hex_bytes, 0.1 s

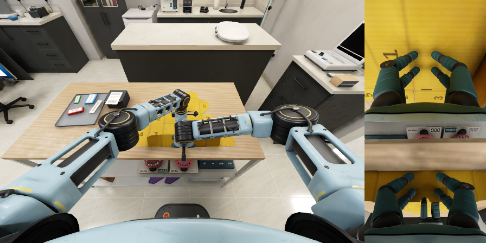R 7 567 305, 0 94 33, -100 0 0, 41, tips 19 -28 131, 19 29 131, -19 28 131, -19 -28 131. L -7 605 436, 0 100 0, 0 0 -100, 24, tips 19 19 131, 19 -21 131, -19 -20 131, -19 21 131. Base. Head 0 52. Camera 623, 0 79 62, 100 0 0

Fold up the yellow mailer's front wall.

7EA801836800800800A32800800800800800800800800800800800800800800800800800800AF9800800800800800800800800800800800800800800800800800
